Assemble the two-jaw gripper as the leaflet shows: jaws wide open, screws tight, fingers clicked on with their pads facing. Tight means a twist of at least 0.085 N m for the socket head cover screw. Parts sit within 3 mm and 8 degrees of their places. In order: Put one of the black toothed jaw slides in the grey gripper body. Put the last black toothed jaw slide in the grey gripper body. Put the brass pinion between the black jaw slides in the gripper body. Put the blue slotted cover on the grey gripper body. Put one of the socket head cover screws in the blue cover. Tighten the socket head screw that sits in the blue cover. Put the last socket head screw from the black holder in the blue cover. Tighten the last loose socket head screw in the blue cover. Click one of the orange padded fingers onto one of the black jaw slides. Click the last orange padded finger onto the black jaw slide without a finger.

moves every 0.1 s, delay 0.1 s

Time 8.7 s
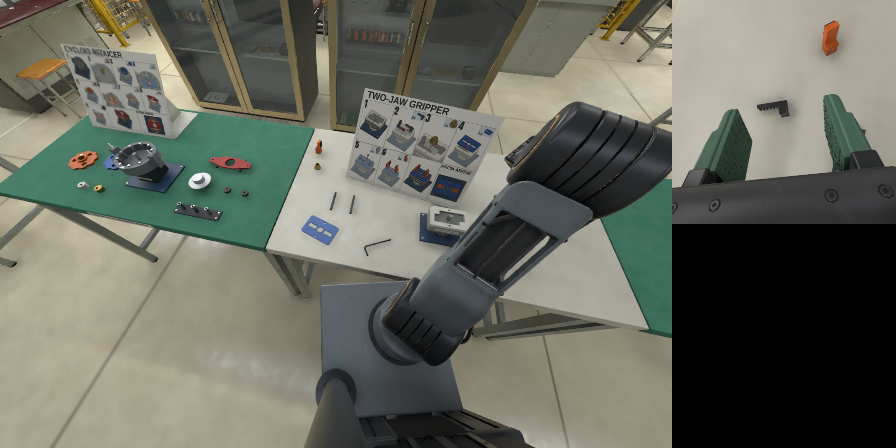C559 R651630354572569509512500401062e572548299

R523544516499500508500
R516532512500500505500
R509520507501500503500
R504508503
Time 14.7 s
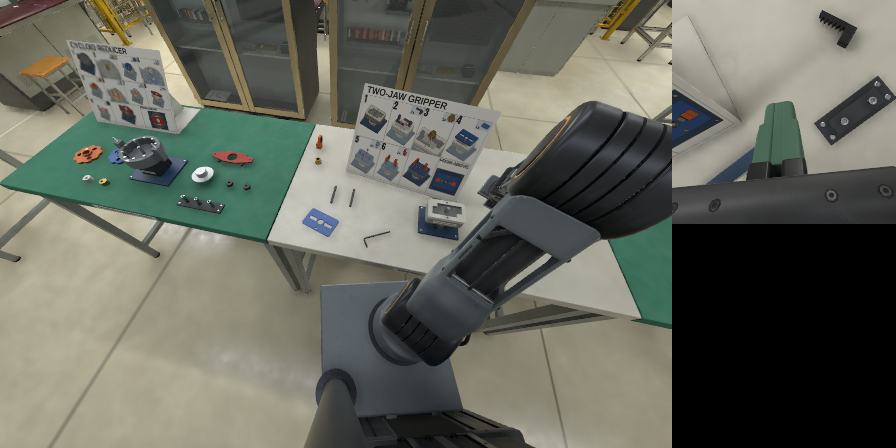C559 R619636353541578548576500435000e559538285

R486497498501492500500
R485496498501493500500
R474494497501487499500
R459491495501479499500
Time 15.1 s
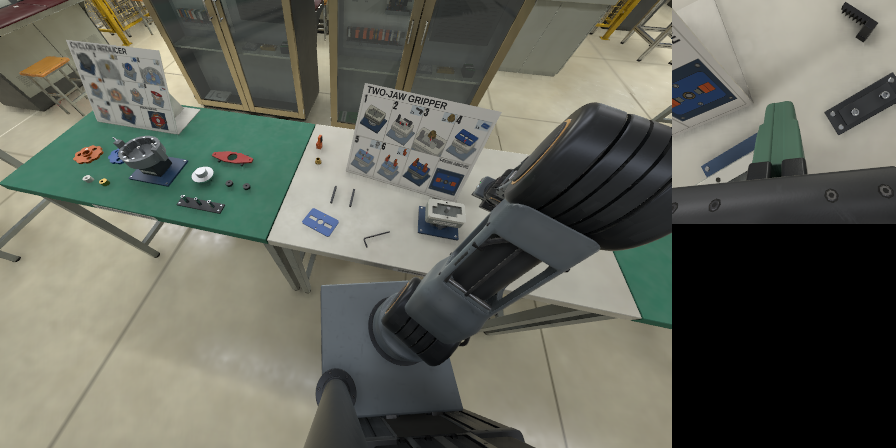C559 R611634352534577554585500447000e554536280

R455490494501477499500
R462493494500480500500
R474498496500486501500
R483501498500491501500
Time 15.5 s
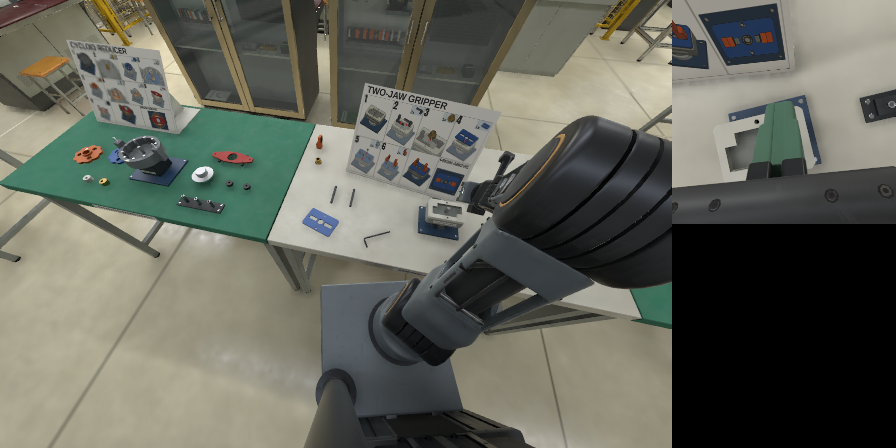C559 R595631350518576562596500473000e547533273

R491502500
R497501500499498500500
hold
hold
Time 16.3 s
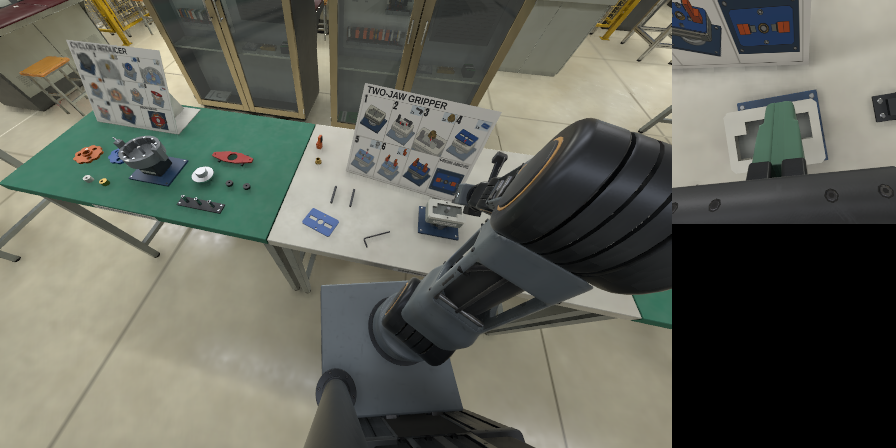C559 R594632350518577562596500473000e548533273

R525505504499514500540
R535507505499520500540
R541507505499523500540
R538506504499522500536
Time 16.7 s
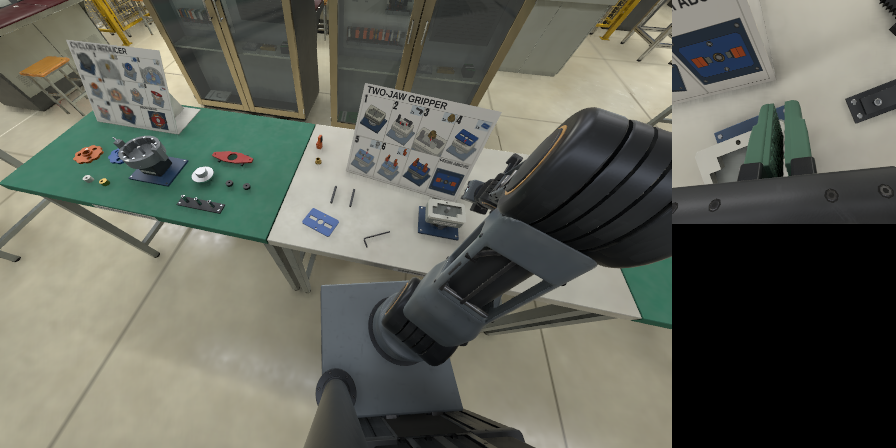C559 R609634352533578554585499448016e553535280

R532505504499519500500
R529505503500517499500
R531505504500518499500
R541508505500524499500
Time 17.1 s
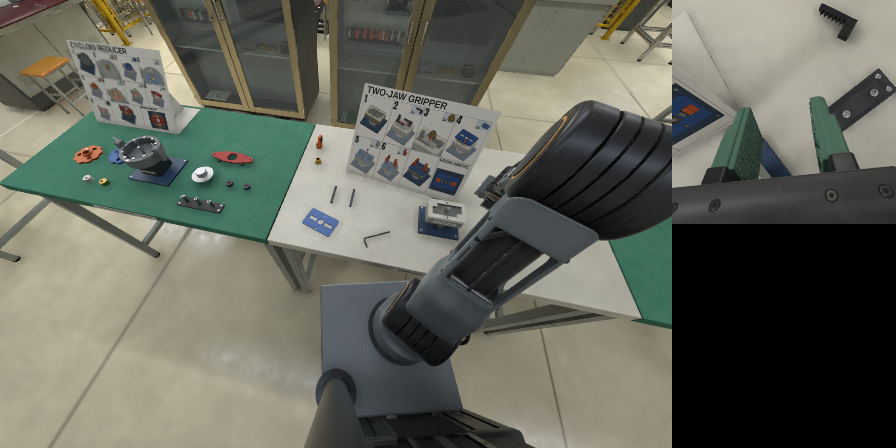C559 R622637353547578542568499427043e560539287

R549510506500529499500
R550511505501530499500
R544510504502527499500
R535509503502522499500
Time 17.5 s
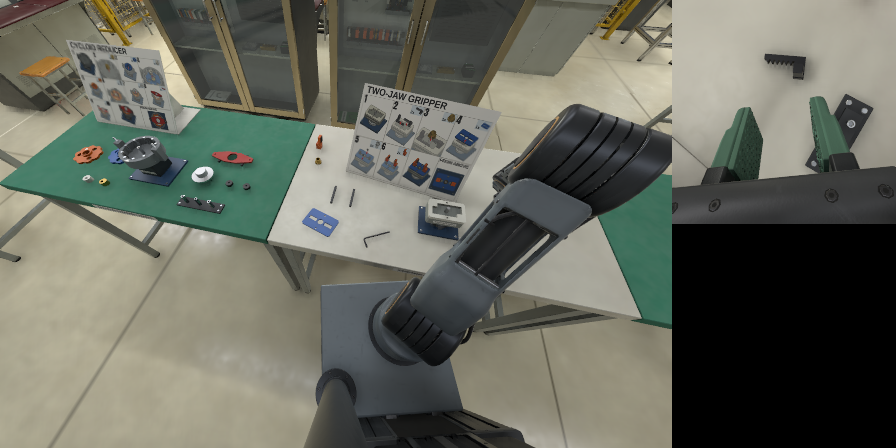C559 R642642355561577520532499405043e570547298

R527509503501517499500
R518507502500511499500
R510506501500506500500
R504503500
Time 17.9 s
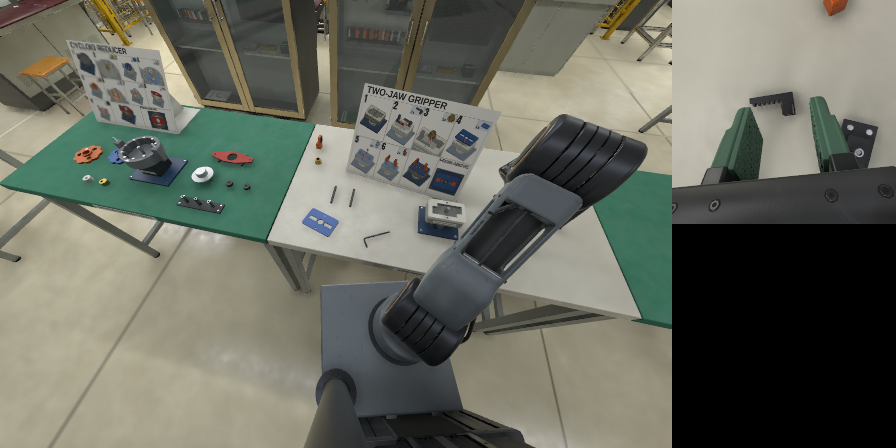C559 R651645356563577509514500401043e576553303

R502500500
hold
hold
R500501501500500500482
R503503501
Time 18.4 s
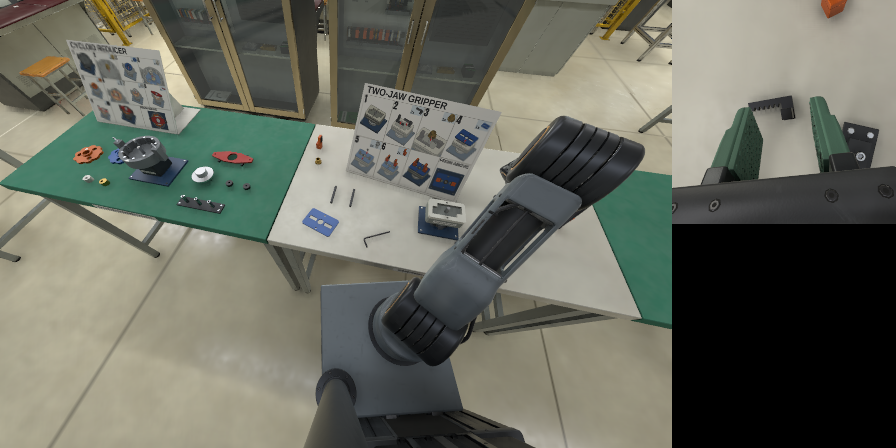C559 R651645356564577509514500401043e576553303

R506507502
R510514502500499499500
R513519503500498499500
R510521502
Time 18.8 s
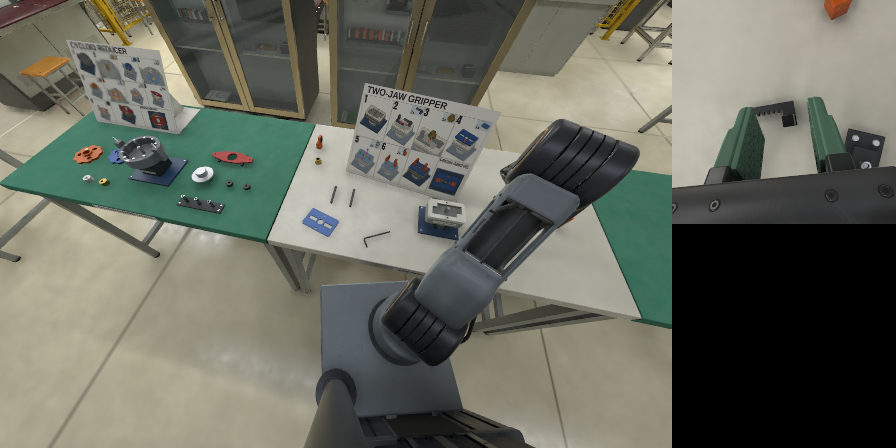C559 R655650357564576509515500401030e580558306

R504519501
R500515500
R500511500
R500506500
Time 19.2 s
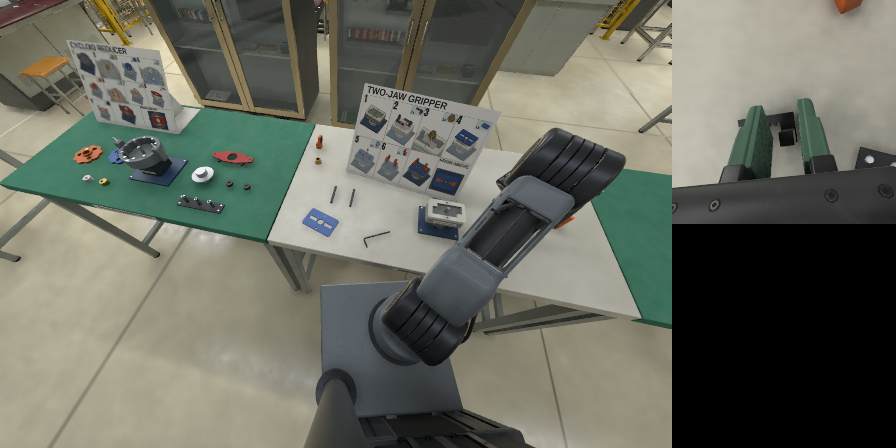C559 R656657357564576510515500401025e582562308

hold
hold
R500499500500500501476
R500500500
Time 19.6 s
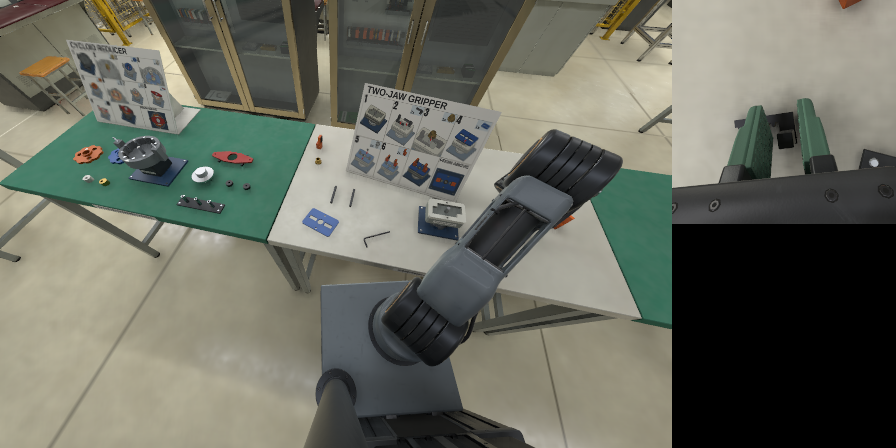C559 R656658357564576510515500401025e583562308

hold
hold
hold
hold
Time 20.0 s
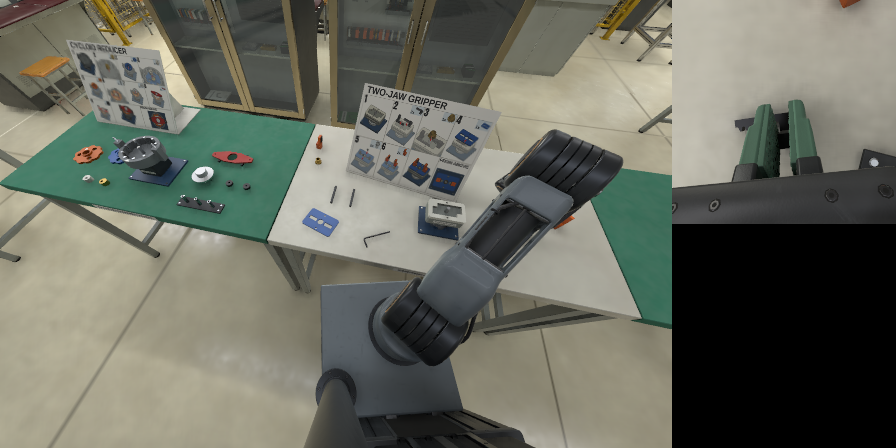C559 R657658357563577510515500401012e583562308

hold
hold
R500492500
R498484500500499500500
R491474499501495499500
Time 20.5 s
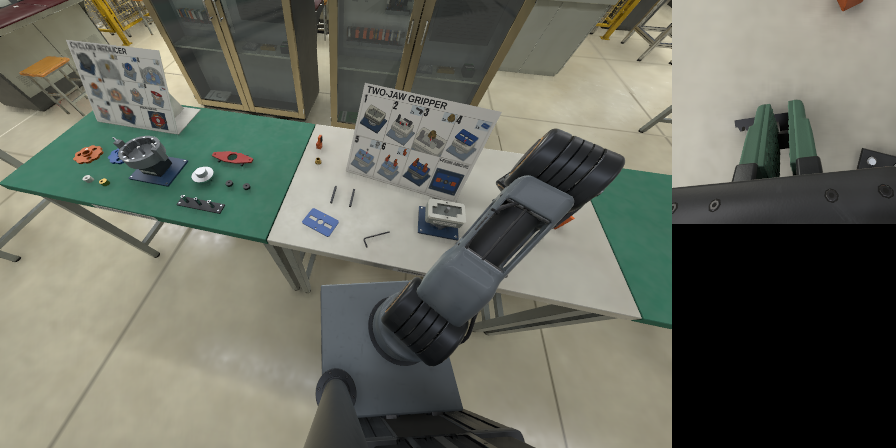C559 R656655357563577510516500401012e581560307

R481467498501490499500
R467466497500482499500
R454470496499475500500
R445475494499471500500
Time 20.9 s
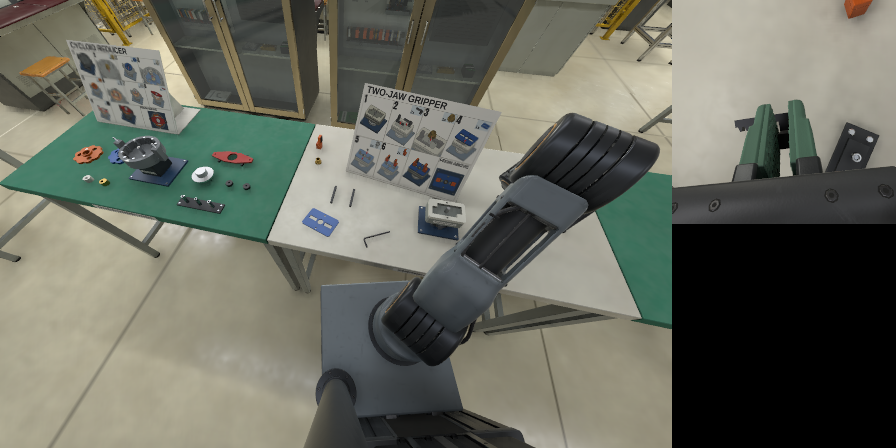C559 R643641356560576526540500408012e571547297

R444480493499471500500
R457488495499478501500
R474495497500486501500
R482498498500490501500
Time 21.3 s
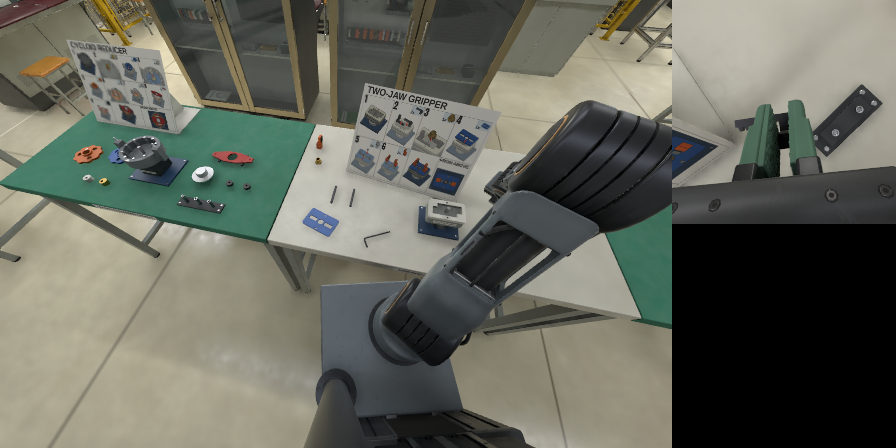C559 R625635354548576543568499426012e560539287

R483497498500491500500
R483496498500491500500
R484496498500491500500
R483497498500490500500
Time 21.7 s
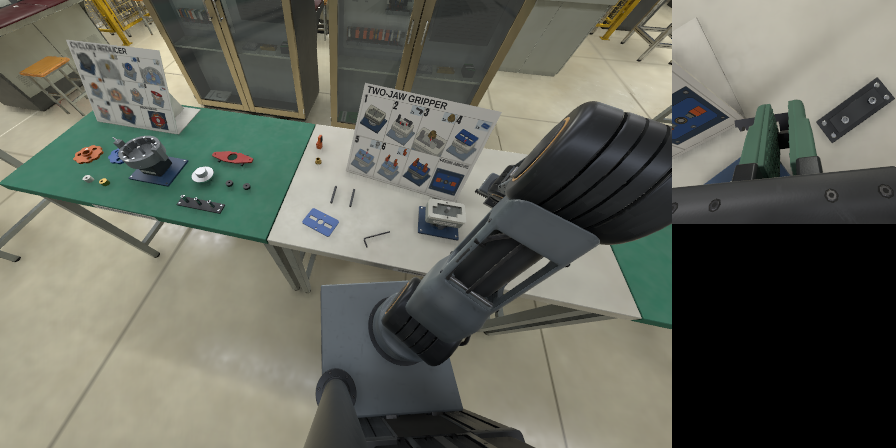C559 R617633353542577549577499436012e557537283

R471494497501485499500
R456493494501477499500
R453493493501476500500
R460496495500479501500
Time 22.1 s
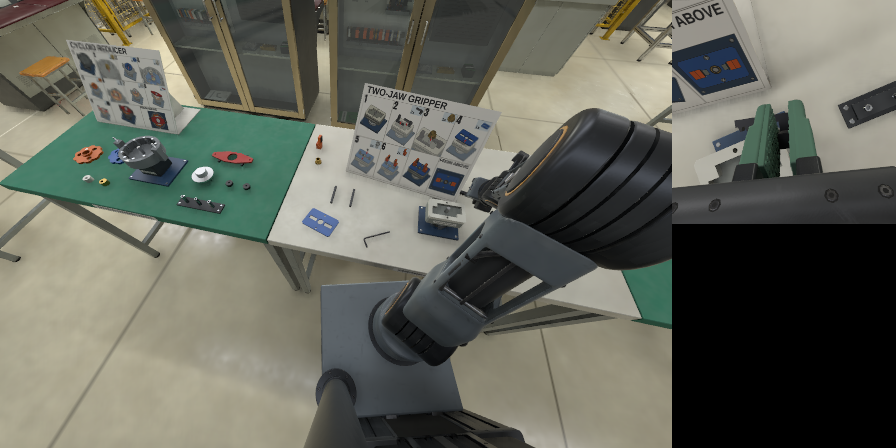C559 R602630351527575560592499461012e549534275

R472501497500484501500
R482503497499490501500
R492502499
R497501500
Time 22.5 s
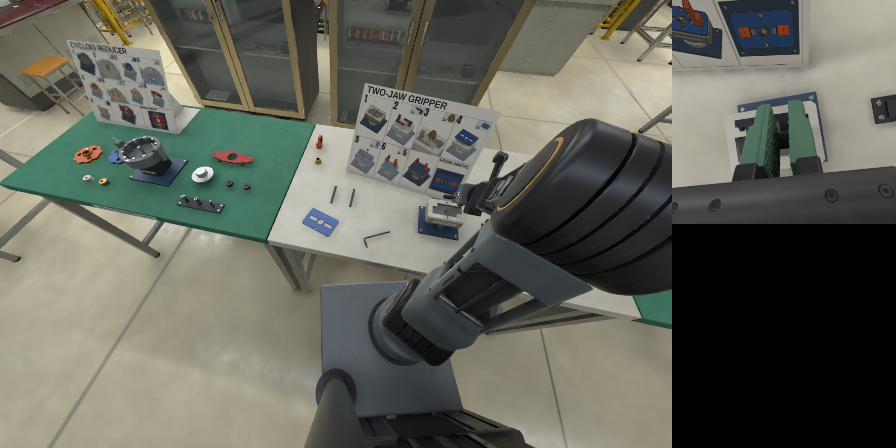C559 R593631350516576563597500476012e547533273

R500501500500499500500
hold
hold
hold
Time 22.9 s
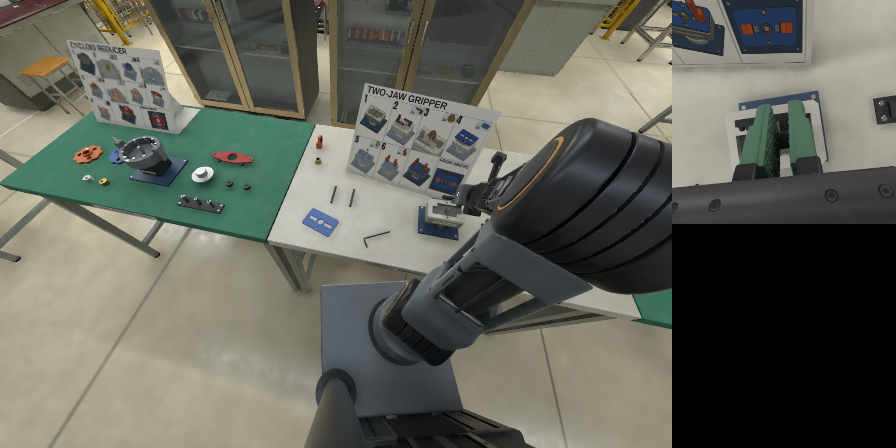C559 R593631350515576563597500477012e547533273

R499500499
R499501498
R499501497
R500502497
R500506498
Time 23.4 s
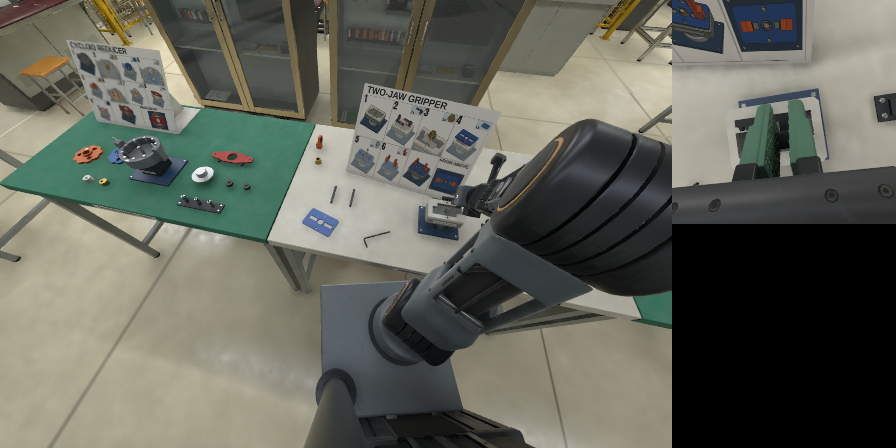C559 R593632349515576563597500477012e547533272

R500509499499501501500
R500511500
R499511501500500500500
R500511500
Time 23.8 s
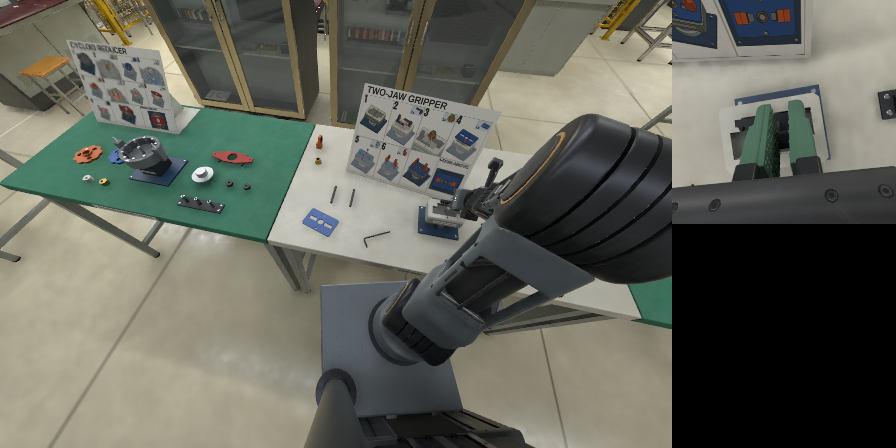C559 R592636349515577562597500476012e549534275

R500510500
R501507501
R501504502
R503502501
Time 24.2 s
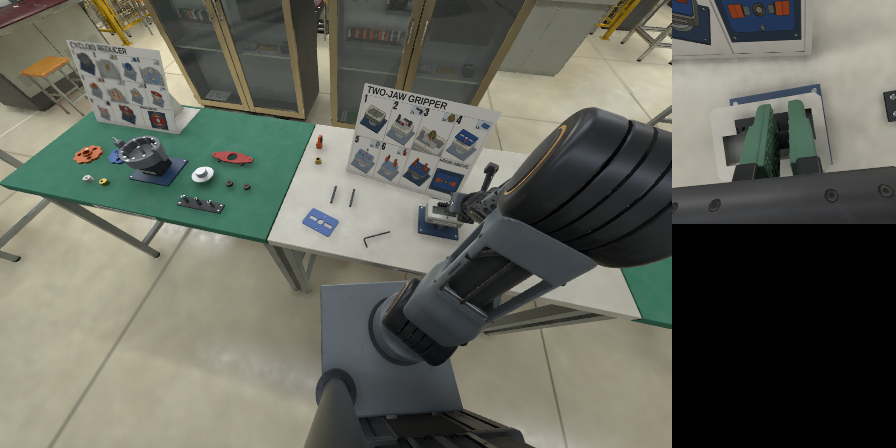C559 R593639349515577562597500477012e552535278

R505502500
R507502499
R508502499
R507502499
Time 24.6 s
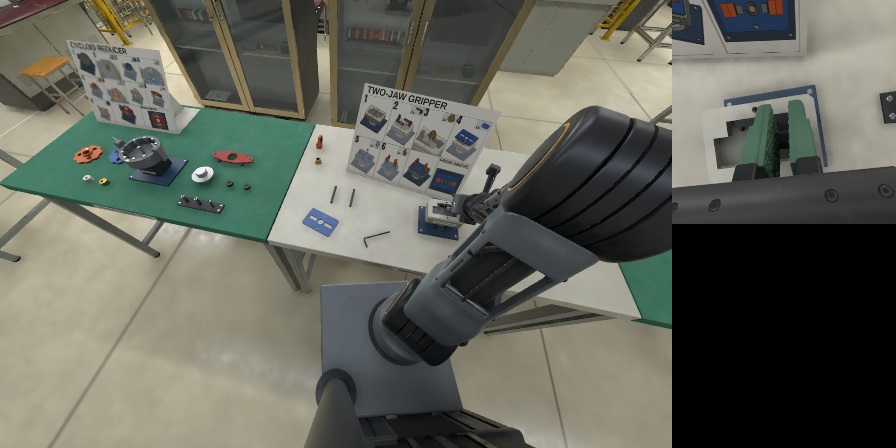C559 R595641349515577562597500477012e554535279

R506501499
hold
R502500500
hold
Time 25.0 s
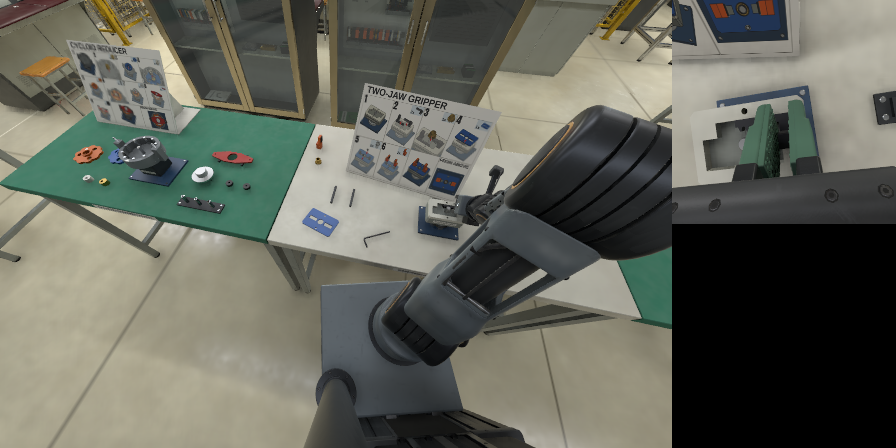C559 R597641349515577562597500477012e555535280

hold
hold
R501500500500500500514
hold
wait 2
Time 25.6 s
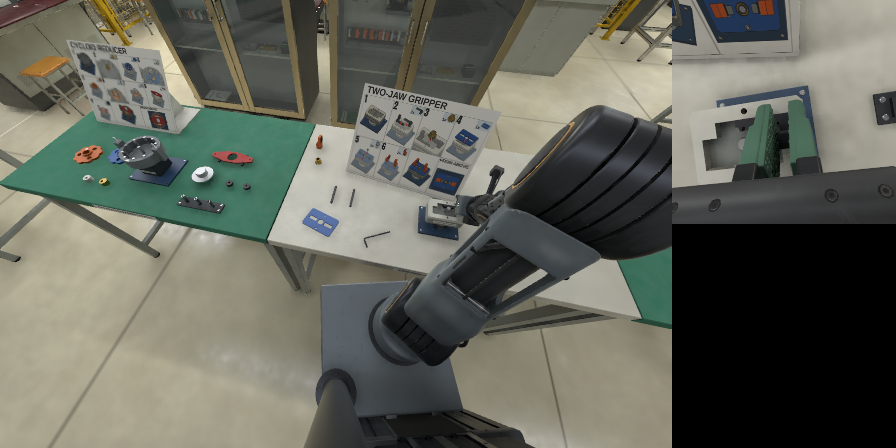C559 R597641349514577562597500477012e555535280

R500500500
hold
hold
hold
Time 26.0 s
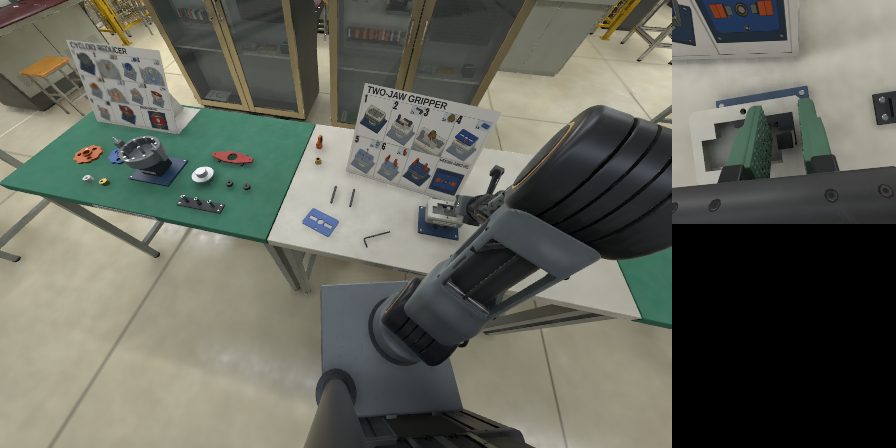C559 R597641349515577562597500477026e555536280

R500493500
R500486499
R500481496500498498500
R499482492500495497516
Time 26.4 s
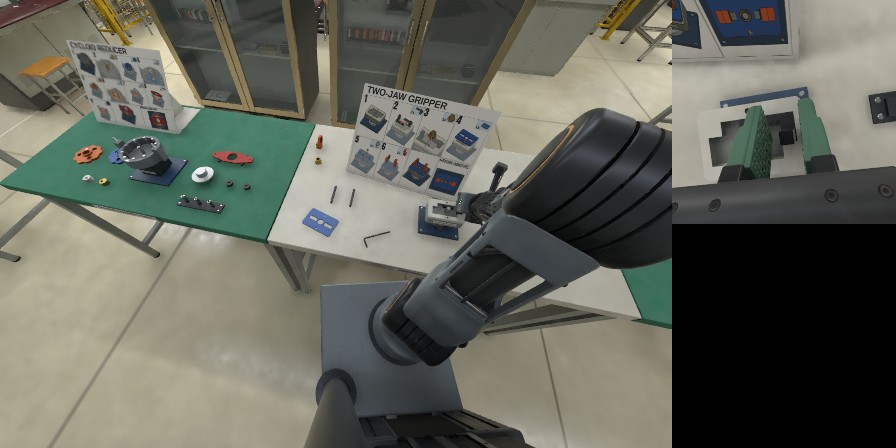C559 R597636348515577562597499478026e551534276

R498491481498488497500
R498502470496481496500
R498511460494475495500
R496516454493472496500
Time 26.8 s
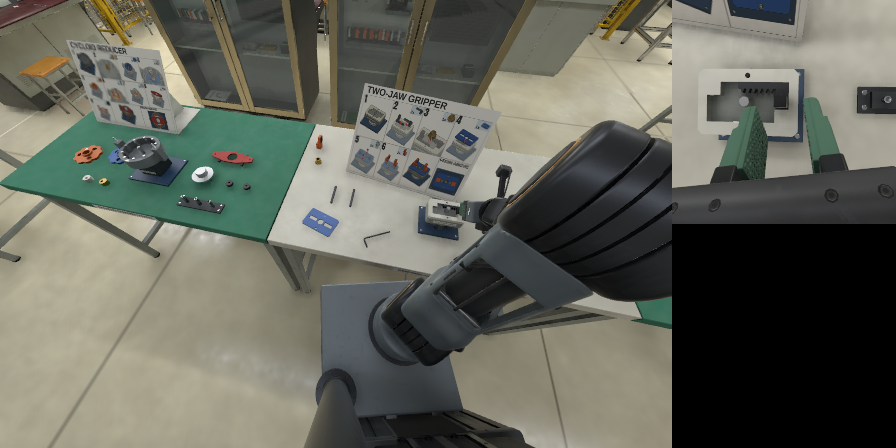C559 R596635336503579561600493504042e549533271

R495518453494471499500
R496518455495473502500
R496516463496478503500
R497513472497483504500
